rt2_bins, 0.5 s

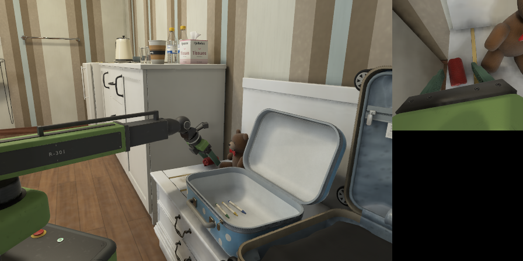R 779 -411 30, 54 -36 -76, -56 -83 0, 79. Camera -396 -753 484, 91 33 -25, 34 -94 0

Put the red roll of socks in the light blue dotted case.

0 128 128 128 128 128 128 171
